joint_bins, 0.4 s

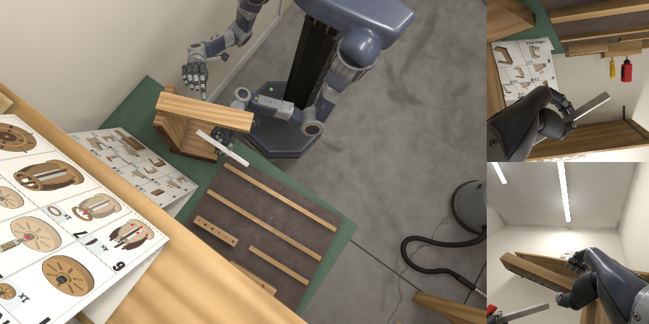R joints 52 15 -53 109 129 -38 -90, 483 -65 1180, 62 79 -1, 1 0 100, 54, tips 15 13 125, 20 82 125, 4 82 125, -12 82 121, -27 84 109. L joints 0 25 -54 87 -79 -79 -66, 546 105 1073, 48 59 65, -84 9 53, 12, tips 15 -34 124, 24 -60 126, 6 -60 125, -11 -43 56, -22 -42 51. Torso joints 585. Base. Camera 714 353 2103, -17 -17 -97, -71 71 0

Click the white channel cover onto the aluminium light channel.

128 128 128 128 128 128 128 144 128 128 128 128 128 128 128 128 128 128 128 128 128 128 128 118 140 120 91 92 106 125 0 128 128 128 128 128 128 128 128 128 128 128 128 128 128 128 128 128 128 128
